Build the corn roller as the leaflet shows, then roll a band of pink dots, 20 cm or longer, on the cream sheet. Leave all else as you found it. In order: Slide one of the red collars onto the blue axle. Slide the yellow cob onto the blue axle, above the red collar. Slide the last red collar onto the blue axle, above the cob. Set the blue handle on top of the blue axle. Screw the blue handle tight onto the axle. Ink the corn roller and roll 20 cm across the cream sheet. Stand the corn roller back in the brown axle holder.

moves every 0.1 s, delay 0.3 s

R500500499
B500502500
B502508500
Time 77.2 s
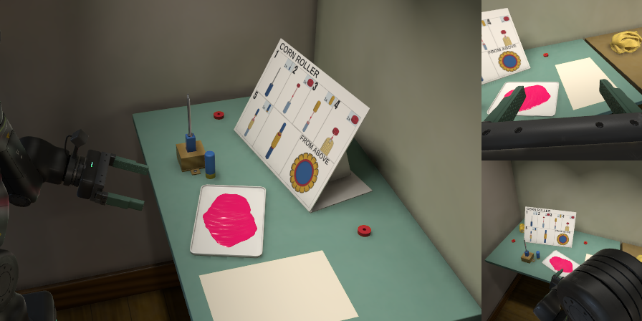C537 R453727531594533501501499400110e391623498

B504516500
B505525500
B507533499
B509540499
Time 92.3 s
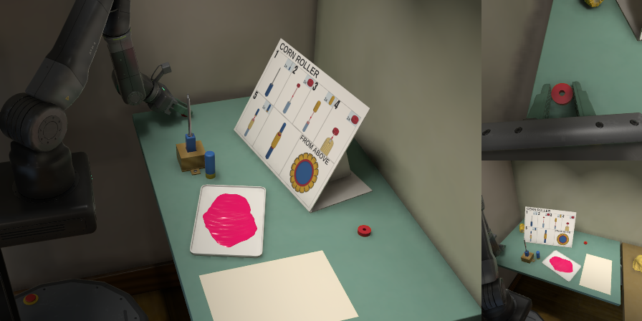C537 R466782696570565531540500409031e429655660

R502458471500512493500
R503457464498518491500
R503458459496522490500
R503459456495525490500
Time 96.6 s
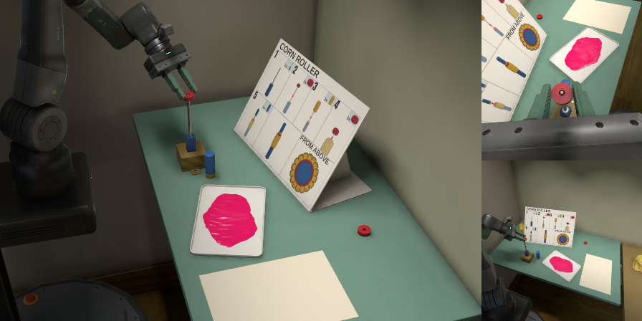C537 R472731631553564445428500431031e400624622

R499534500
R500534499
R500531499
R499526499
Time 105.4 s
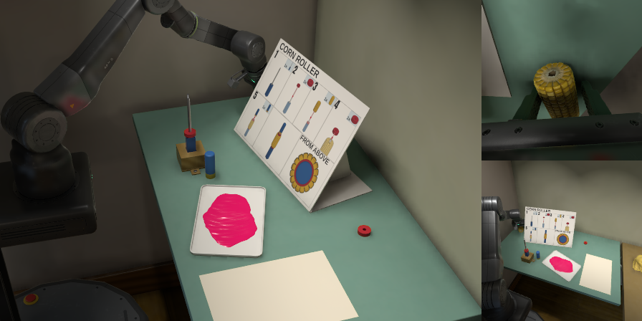C537 R527783706527594521439500579057e448670658

hold
R499499499500500500496
hold
R500499499500501500496
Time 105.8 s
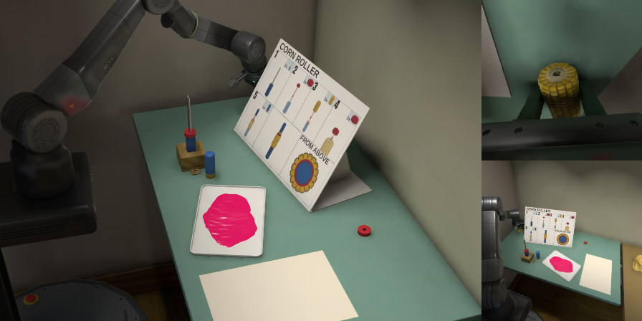C537 R527783706527594521439500579049e448670658

hold
hold
hold
hold
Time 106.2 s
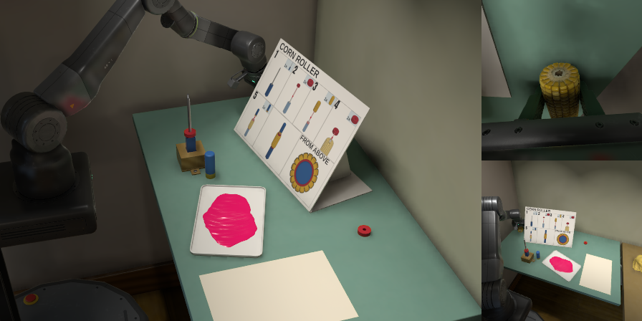C537 R527783706527594521439500580047e448670658

R494493497
R488487495
R483480495
R480478494
R479477493
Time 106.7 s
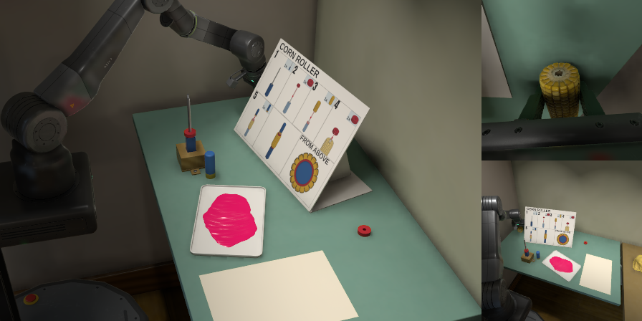C537 R526782706527594521440500580047e448670658

R479477492
R478476492
R476474490500499500500
R472469483497496499500
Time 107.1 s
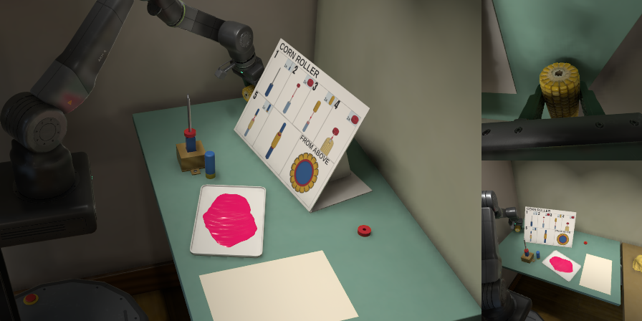C537 R516772703527594521440500580047e440657654

R469466475493491498500
R470467470487485497500
R474470469481480496500
R477473470478478496500
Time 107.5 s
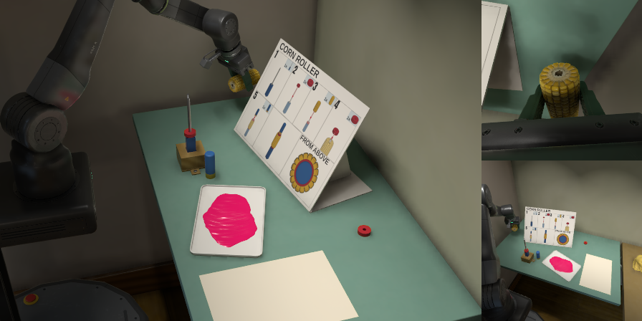C537 R505759697527595518434505575047e429645647

R479475471477478496500
R481476471476478495500
R482476471476478495500
R482476471475479496500
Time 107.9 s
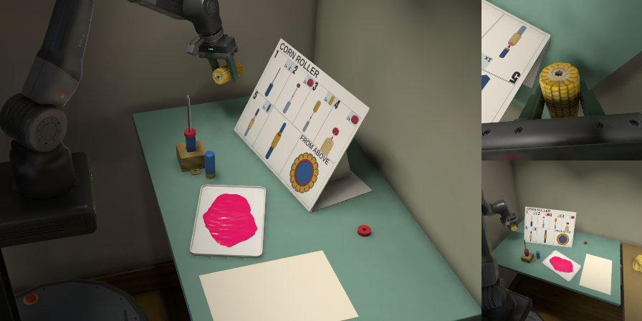C537 R494748684530595498416527547047e419636640

R482476471475480496500
R483476471474480497500
R484476470474481497500
R485476469473482497500
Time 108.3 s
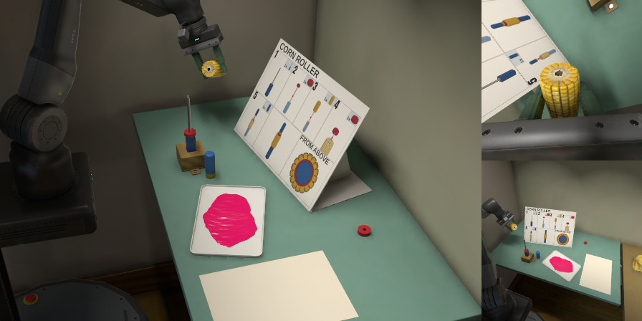C537 R486738672540588475409542505047e410631636

R486477468473483497500
R487478468472484497500
R488479468472485498500
R489480466471487498500
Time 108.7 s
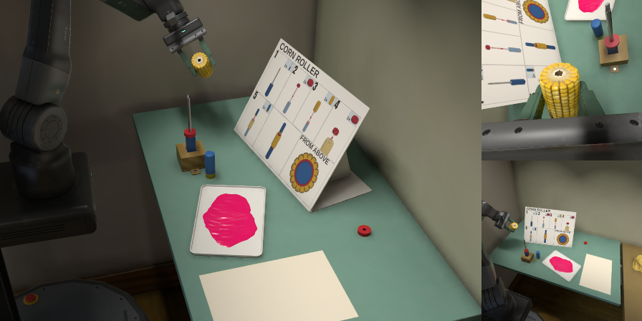C537 R480729661551575457414540468047e404628633

R491481463471489498500
R493484459473492500500
R495487456477496501500
R498492462486500501500
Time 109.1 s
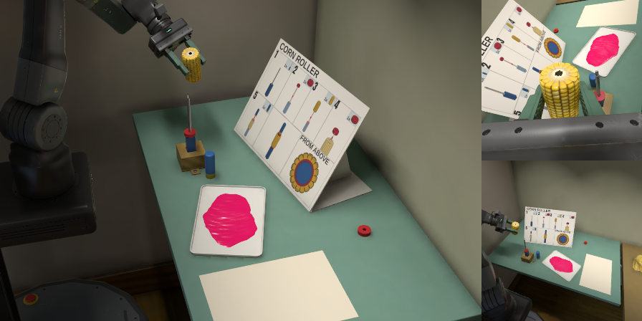C537 R475719645565548441427518434047e399625629

R500497474493503500500
R500499487
hold
hold
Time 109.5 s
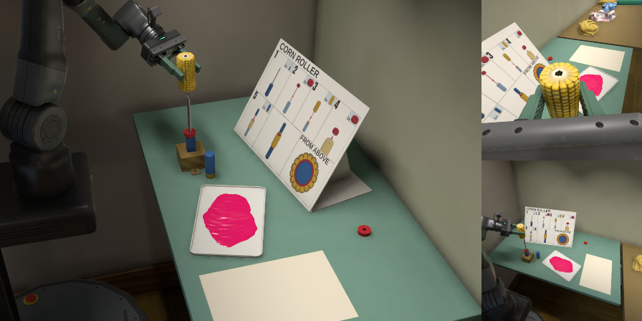C537 R473715630565534433428500431047e400624625

R500500500
hold
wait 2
R500500500
hold
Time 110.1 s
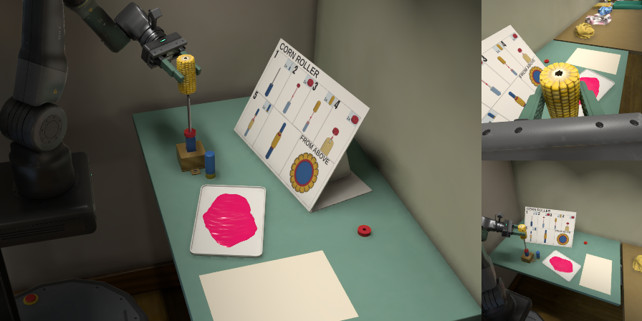C537 R473715629565534432428500431047e400624626

R500500499
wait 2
R499502499
R499505499
R499507500
R500508500
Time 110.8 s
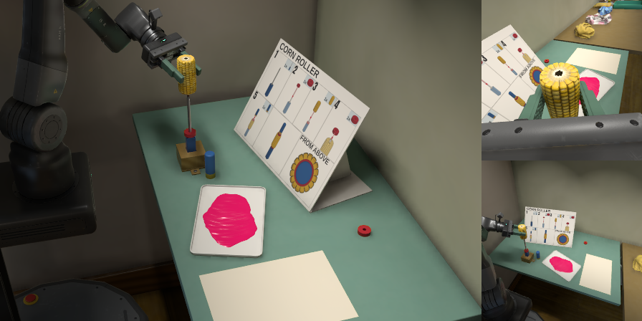C537 R473716629565534432428500431047e400625626

R500507499
R500507499
R499506499
R499505499
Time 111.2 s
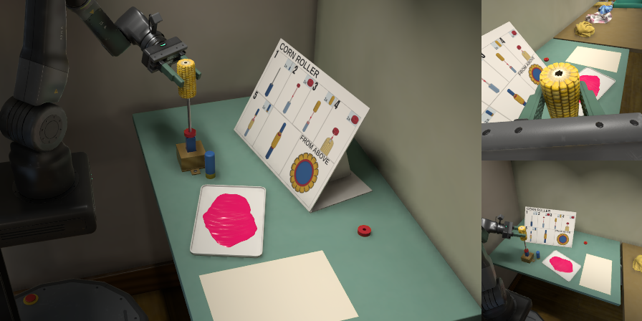C537 R473719629565534432428500431047e401626628

R500503499
hold
hold
hold
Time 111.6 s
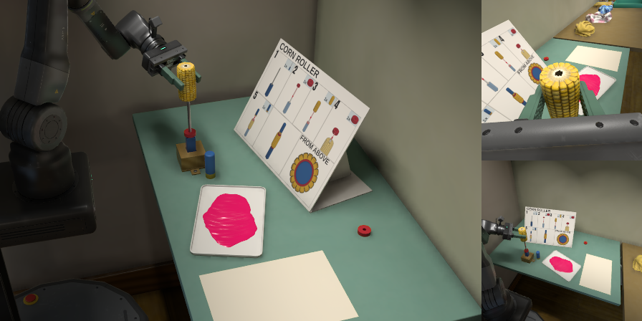C537 R473721629565533432428500431047e403627630

R500501499
R500499499
R500499498
R500500498
R499502499
R499503499
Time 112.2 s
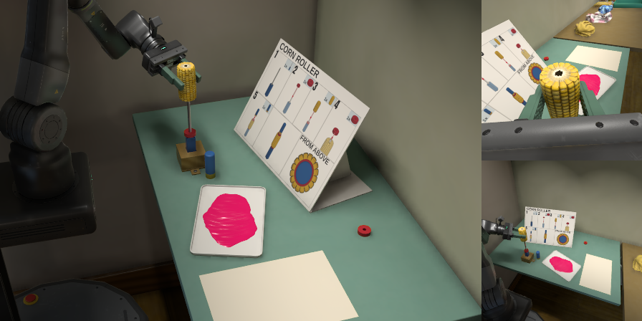C537 R473721629565534432428500431047e403626630

hold
hold
hold
R500507499
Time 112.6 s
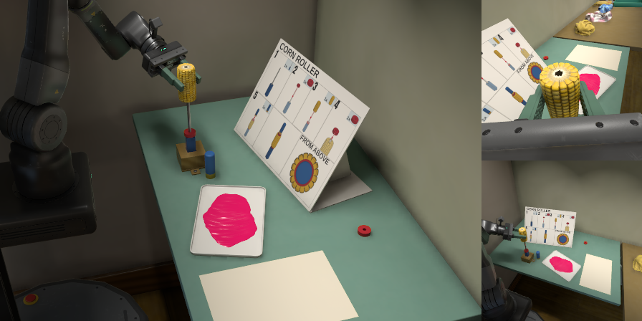C537 R473722629565534432428500431047e403627630

R500516499
R500524499
R500529499
R500532500
R499532500
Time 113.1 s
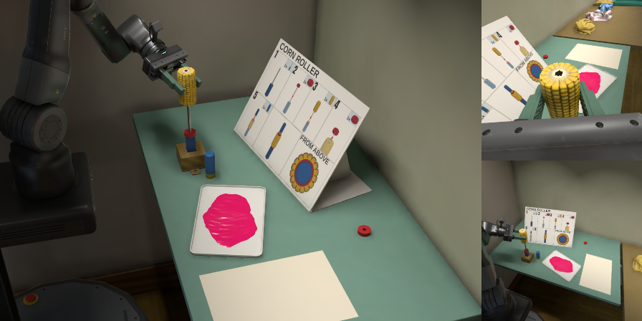C537 R473727629565534432428500431047e406629635

R499528499
R499523499
R500516498
R500510498
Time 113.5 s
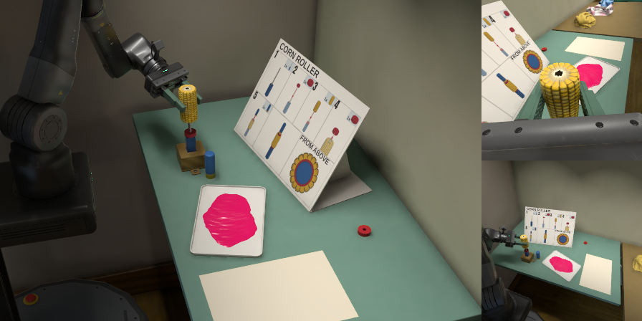C537 R473740629565534432428500431047e414637646

R499504499
hold
hold
hold
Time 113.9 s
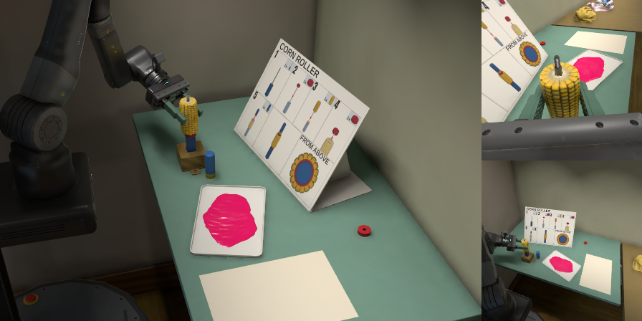C537 R473747629565534432428500431047e417641650

R500500499500500501517
hold
hold
hold
hold
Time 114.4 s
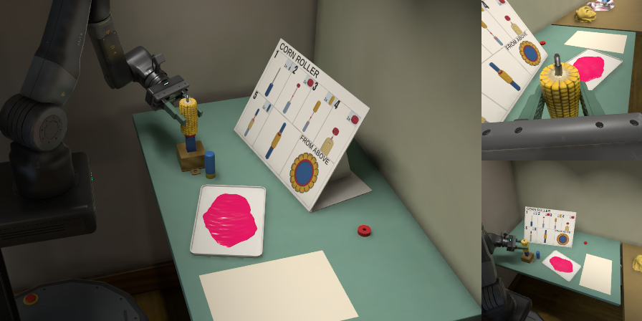C537 R473747629565534432428500431047e417641650

hold
R497498502
R492496506
R485492514501500499500
R477487522502501498500
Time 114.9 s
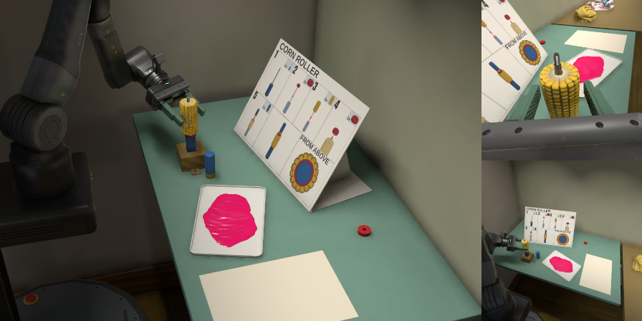C537 R473747629565534432428499431064e417640650

R479478520506506495500
R490469509512513491500
R502465496516519488500
R509468486518521487500
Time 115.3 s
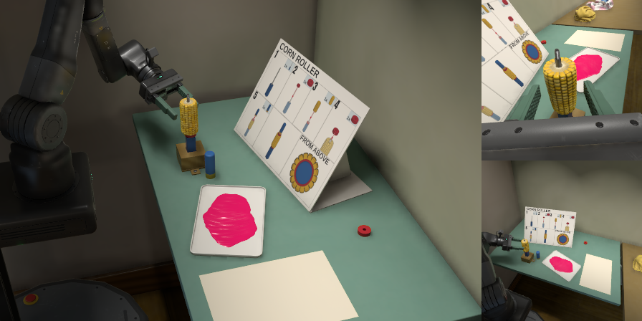C537 R466743637564534432427503432064e407637650

R512475480517522487500
R513481475516524488500
R513486473516525489496
R513490471516525491500
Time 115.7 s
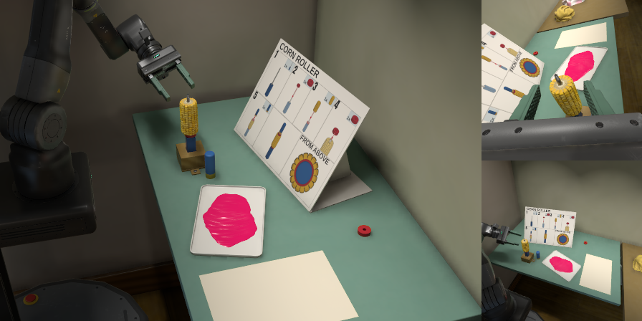C537 R467729634551541424414530459064e405630637

R513495472516525491500
R515498473515525491496
R516501476514525491500
R517503478514526491500
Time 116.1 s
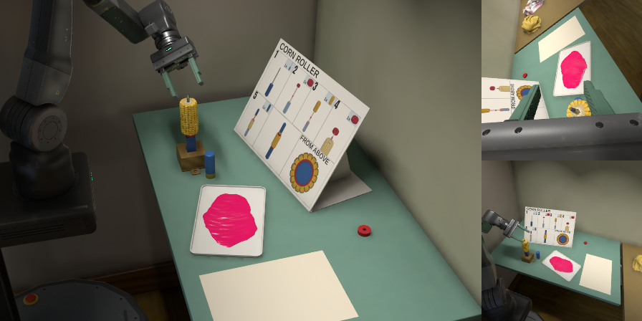C537 R473723623529554421413549502060e408627627

R518505479514526491500
R520507480514526491500
R521508481513526491500
R521509482513526492500
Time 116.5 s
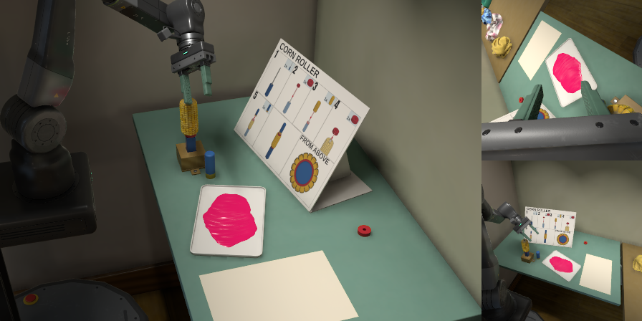C537 R479724614509566426427555540056e412627622

R521509483513527492500
R523510483512527492500
R524510483512527492500
R524510483513527492500
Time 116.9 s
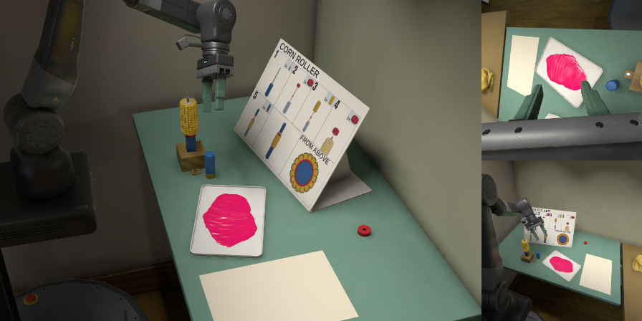C537 R489728604490582443462550578056e423629616

R525510483513527493500
R526510483513527494500
R527510483513527494500
R527510483513528494500
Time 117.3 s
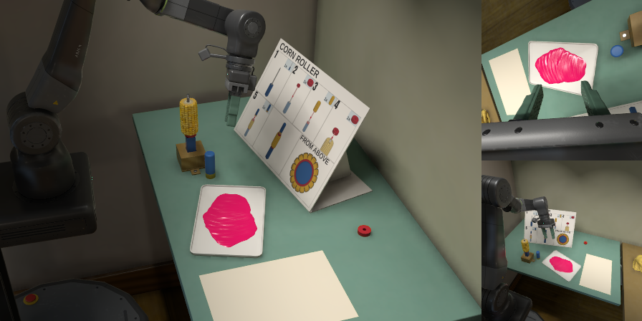C537 R500733597481592466503535593056e433633609

R528511482513528495500
R530511482513527496500
R531510482513527496500
R532510482514527497500
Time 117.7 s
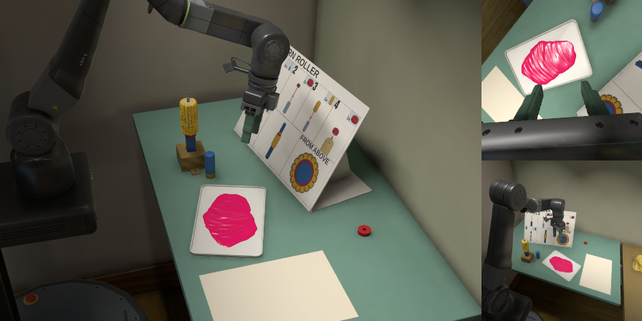C537 R512738589481598493545515588056e443638600

R532510481515527498500
R533511480515527498500
R535511479515527499500
R536511479516527500500
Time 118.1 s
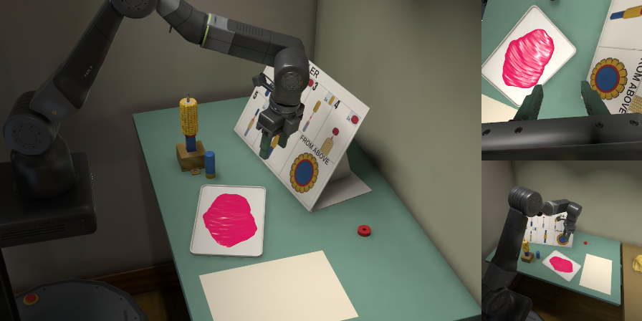C537 R524742582486598516574499568056e450644592

R537511478517526500500
R537511477517525501500
R538512477518525502500
R540514477519525503500
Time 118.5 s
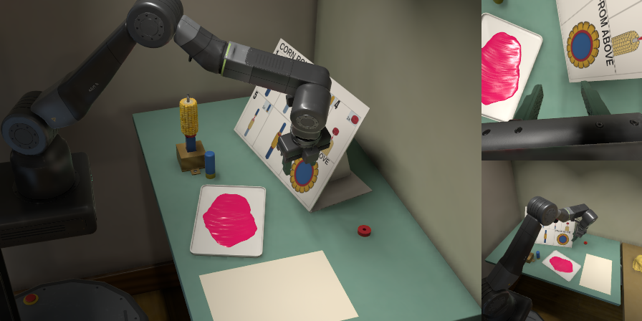C537 R542748571501590544596486526056e462659576

R541516477519524503500
R541520479519523503500
R538525484517521503500
R532532492514516502500
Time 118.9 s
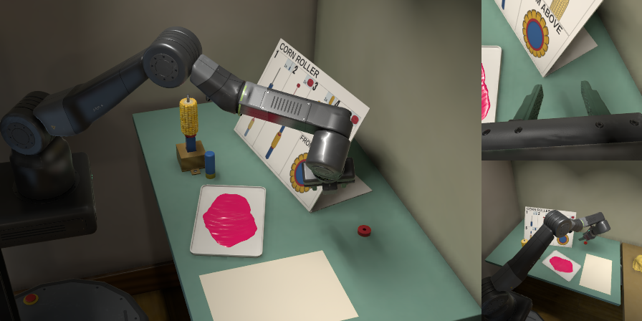C537 R559754560519575563598488485056e471678562

R522530501509510501500
R511524506
R504513507
R500505504
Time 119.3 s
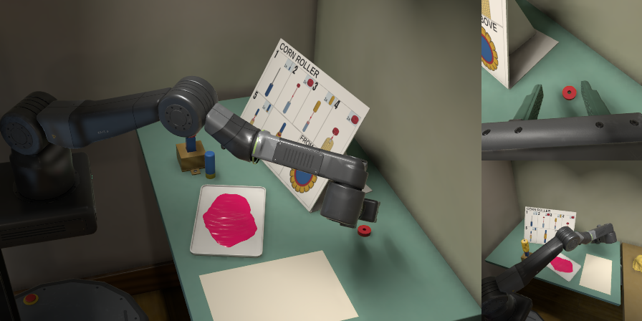C537 R573764554533561572591498459056e476695555

hold
hold
hold
hold
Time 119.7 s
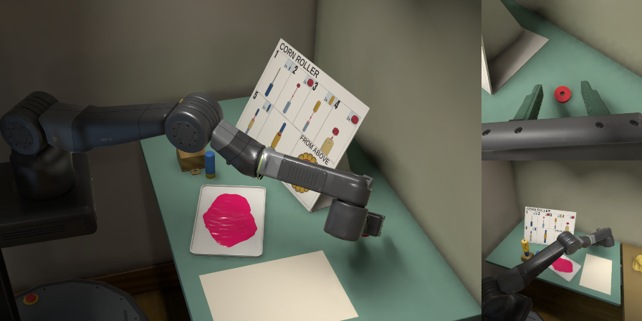C537 R576771556536559572590500456056e478702555

hold
R498498502
hold
R498498502
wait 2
R500507503501500500500
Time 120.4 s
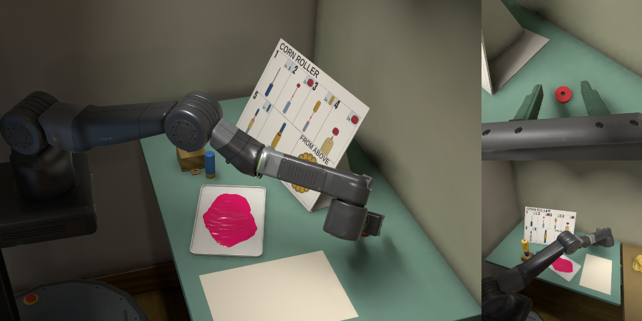C537 R576771556536559572590500456056e478701555

R502515506
R503521507
R502520507
R501516506
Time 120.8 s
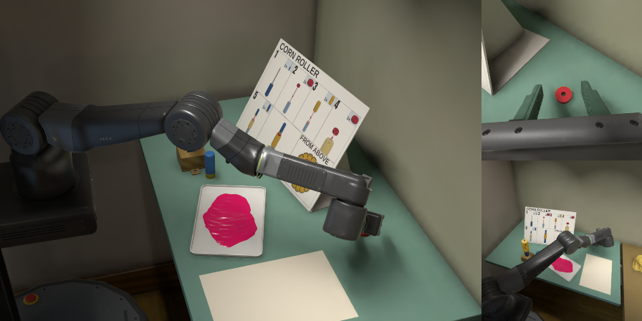C537 R576772556536559572590500456056e478702556

R501511505
R500505503
hold
hold
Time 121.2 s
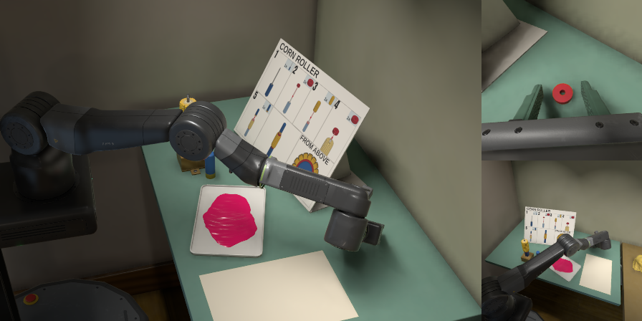C537 R578781559536559573590500456056e480709557

R499498500500500500496
hold
R499499501
hold
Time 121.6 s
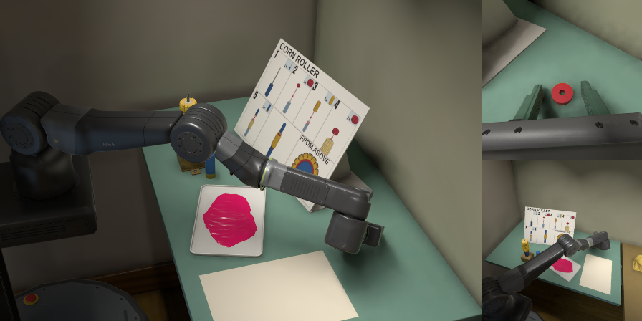C537 R578782560536559573590500456056e480709557

R499499501500500500496
hold
R499499500500500500496
hold
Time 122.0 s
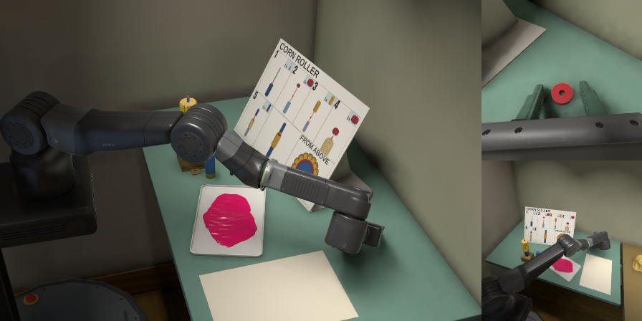C537 R578782560536559573590500456048e480710557

R499498501499500500496
hold
R499498501500500499496
hold
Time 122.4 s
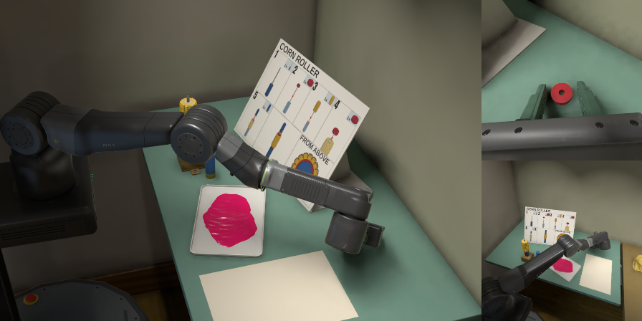C537 R578782560535559573590501456040e480710557

R498499500500500500496
hold
R499499501500500500496
hold
